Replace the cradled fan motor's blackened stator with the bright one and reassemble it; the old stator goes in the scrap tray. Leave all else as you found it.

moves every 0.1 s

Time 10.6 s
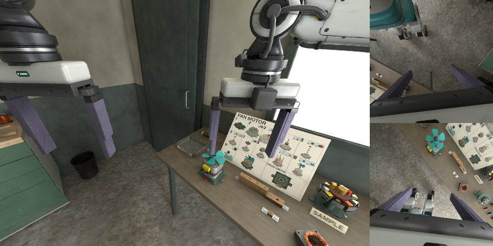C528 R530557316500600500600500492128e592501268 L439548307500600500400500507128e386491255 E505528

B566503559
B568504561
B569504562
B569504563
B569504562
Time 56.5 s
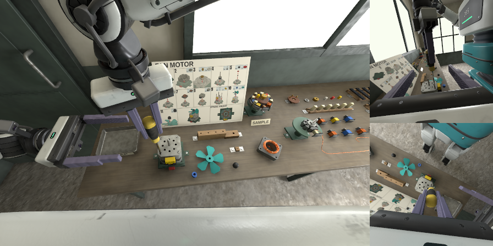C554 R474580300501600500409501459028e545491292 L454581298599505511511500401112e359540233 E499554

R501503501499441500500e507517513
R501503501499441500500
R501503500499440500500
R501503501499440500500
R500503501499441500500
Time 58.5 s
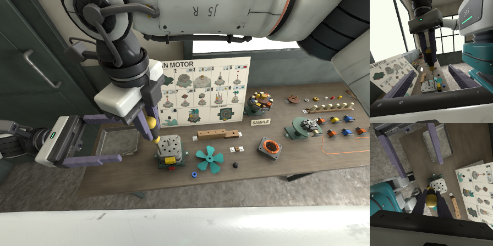C554 R474579300500600500539500592028e549516304 L454581298599505511511500401112e359540233 E499554

R500503500500501500500
R500500500500505500500
R500497500500512500500
R500497500500531500500e500490497
R500498500500549500500
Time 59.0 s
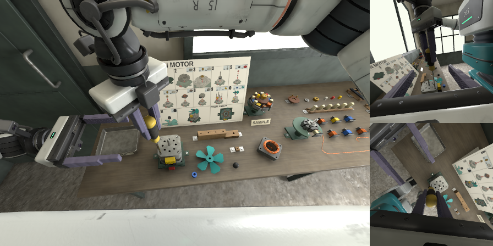C554 R474579300500600500560500580028e549514304 L454581298599505511511500401112e359540232 E499554

R501499500500557500500
R501500501500559500500
R501500500500559500500e500486495
R500499500500559500500
R500499500500558500500
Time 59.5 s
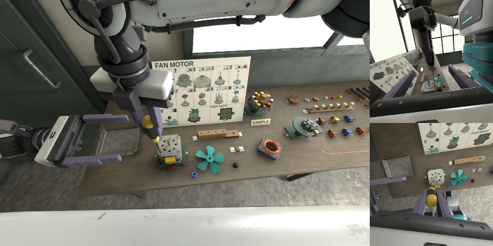C554 R474578300501600500596499471028e549507301 L454581298599505511511500401112e359540232 E499554

R501500500500558500500
R501500500500559500500e500484493
R500500500500559500500
R500499499500559500500
R500500499500558500500
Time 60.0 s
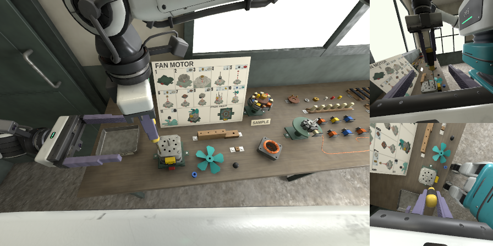C554 R474578300500600499515499401028e548499298 L454581298599505511511500401112e359540232 E499554

R500500500501558500500e496481489
R500500499501559500500
R500499499500559500500
R500499500500558500500
R500499500500558500500e492481484
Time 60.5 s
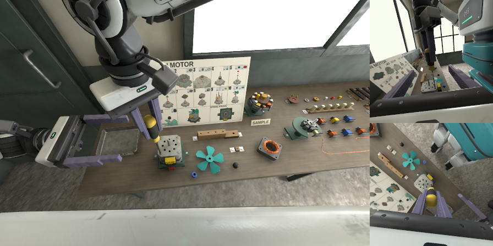C554 R474579300500600500418500443028e546490292 L454581298599505511511500401112e359540232 E499554

R500500499500559499500
R500500499500559499500
R499500500501556500500
R500503500501546500500 L500500500
R500505500500529500500
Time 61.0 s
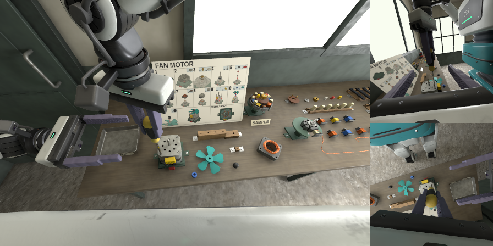C554 R474579300500600500407500537028e541481283 L454581298599505511511500401112e359540233 E499554

R500504500499494500500
R501503500499460500500
R501503500499445500500e510515517
R501503500499442500500
R501503500500441500500
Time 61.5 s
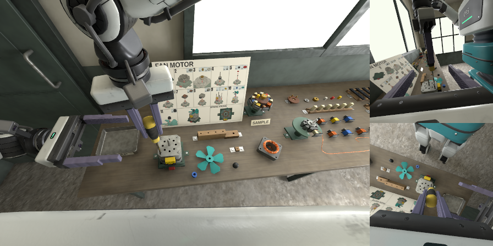C554 R474580300501600500408501461028e543486288 L454581298599505511511500401112e359540233 E499554

R501503500499441500500
R501503501499441500500
R501503501499441500500
R501503501499442500500e505518512
R500503501499442500500
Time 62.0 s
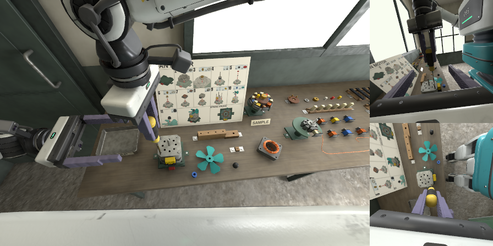C554 R474579300500600500492500400028e547496296 L454581298599505511511500401112e359540233 E499554

R500503500499441500500
R500503500499441500500
R500503500499442500500e503516508
R500503500499442500500
R500503500499441500500
